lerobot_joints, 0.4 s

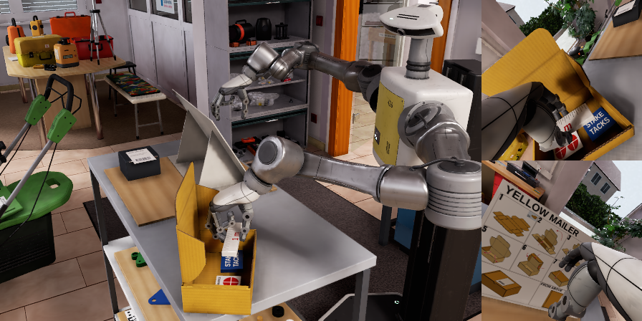R joints 66 79 -53 135 62 -74 68, 575 -235 207, 7 1 -100, 99 14 7, 74, tips 11 6 134, 26 97 136, 7 96 135, -11 43 71. L joints 47 90 -49 126 62 -58 52, 583 395 120, 0 0 -100, -99 11 0, 27, tips 14 -24 134, 26 -67 136, 7 -67 135, -11 -47 60. Torso joints 666. Base. Camera 572 1304 692, -2 -92 -39, -100 3 -2
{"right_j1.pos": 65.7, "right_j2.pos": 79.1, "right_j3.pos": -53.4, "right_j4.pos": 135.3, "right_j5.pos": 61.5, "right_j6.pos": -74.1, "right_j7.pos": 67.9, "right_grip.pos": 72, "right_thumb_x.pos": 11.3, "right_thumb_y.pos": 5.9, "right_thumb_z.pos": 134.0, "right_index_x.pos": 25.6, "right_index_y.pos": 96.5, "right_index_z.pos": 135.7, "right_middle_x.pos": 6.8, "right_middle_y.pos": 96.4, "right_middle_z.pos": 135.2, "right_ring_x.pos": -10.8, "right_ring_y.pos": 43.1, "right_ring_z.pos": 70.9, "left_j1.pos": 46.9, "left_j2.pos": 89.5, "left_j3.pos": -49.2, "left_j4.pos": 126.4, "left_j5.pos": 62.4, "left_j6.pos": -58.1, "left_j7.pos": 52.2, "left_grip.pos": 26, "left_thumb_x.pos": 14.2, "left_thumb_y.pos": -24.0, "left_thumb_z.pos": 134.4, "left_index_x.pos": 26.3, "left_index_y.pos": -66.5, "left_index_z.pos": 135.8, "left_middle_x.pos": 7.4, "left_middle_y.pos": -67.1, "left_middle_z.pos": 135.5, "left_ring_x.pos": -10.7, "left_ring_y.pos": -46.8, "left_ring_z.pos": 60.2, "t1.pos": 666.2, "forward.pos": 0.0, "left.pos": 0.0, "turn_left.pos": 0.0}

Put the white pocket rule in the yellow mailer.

{"right_j1.pos": 65.8, "right_j2.pos": 79.2, "right_j3.pos": -53.3, "right_j4.pos": 135.3, "right_j5.pos": 61.7, "right_j6.pos": -74.2, "right_j7.pos": 67.9, "right_grip.pos": 72, "right_thumb_x.pos": 11.7, "right_thumb_y.pos": 5.6, "right_thumb_z.pos": 134.0, "right_index_x.pos": 25.6, "right_index_y.pos": 96.7, "right_index_z.pos": 135.6, "right_middle_x.pos": 6.7, "right_middle_y.pos": 96.2, "right_middle_z.pos": 135.2, "right_ring_x.pos": -10.8, "right_ring_y.pos": 43.6, "right_ring_z.pos": 70.6, "left_j1.pos": 40.4, "left_j2.pos": 85.4, "left_j3.pos": -53.9, "left_j4.pos": 122.7, "left_j5.pos": 50.2, "left_j6.pos": -51.5, "left_j7.pos": 55.3, "left_grip.pos": 11, "left_thumb_x.pos": 15.9, "left_thumb_y.pos": -46.3, "left_thumb_z.pos": 128.6, "left_index_x.pos": 24.0, "left_index_y.pos": -56.0, "left_index_z.pos": 132.4, "left_middle_x.pos": 6.3, "left_middle_y.pos": -57.4, "left_middle_z.pos": 131.4, "left_ring_x.pos": -10.7, "left_ring_y.pos": -46.1, "left_ring_z.pos": 60.6, "t1.pos": 665.2, "forward.pos": -0.2, "left.pos": 0.2, "turn_left.pos": 0.0}
